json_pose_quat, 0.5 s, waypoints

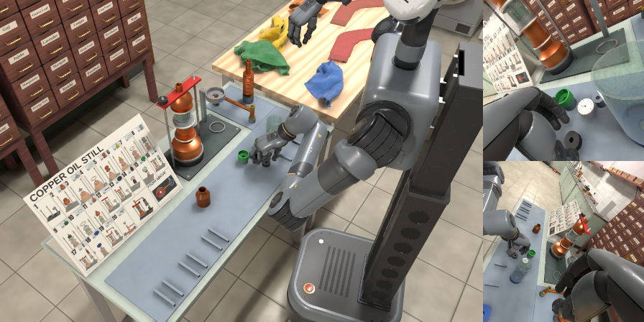R 365 -296 1119, 0 0 -100, 67 74 0, 9, tips 17 34 123, 25 60 124, 6 59 125, -13 40 67. L 393 -14 823, 0 1 -100, -92 -39 0, 40, tips 17 -19 124, 26 -75 125, 6 -75 125, -13 -40 67. Base. Camera 141 992 1956, 22 -63 -74, -95 -32 0
{"right": {"position": [0.365, -0.296, 1.119], "rotation": [0.001, 0.360, 0.933, 0.002], "gripper": 0.009, "thumb": [0.017, 0.034, 0.123], "index": [0.025, 0.060, 0.124], "middle": [0.006, 0.059, 0.125], "ring": [-0.013, 0.040, 0.067]}, "left": {"position": [0.393, -0.014, 0.823], "rotation": [0.002, -0.834, 0.552, 0.003], "gripper": 0.040, "thumb": [0.017, -0.019, 0.124], "index": [0.026, -0.075, 0.125], "middle": [0.006, -0.075, 0.125], "ring": [-0.013, -0.040, 0.067]}, "base": [0.000, 0.000, 0.000]}

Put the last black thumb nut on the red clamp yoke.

{"right": {"position": [0.365, -0.297, 1.119], "rotation": [0.002, 0.359, 0.933, 0.001], "gripper": 0.010, "thumb": [0.017, 0.033, 0.123], "index": [0.025, 0.060, 0.125], "ring": [-0.013, 0.040, 0.065]}, "left": {"position": [0.392, -0.013, 0.802], "thumb": [0.017, -0.018, 0.124], "ring": [-0.013, -0.040, 0.066]}}
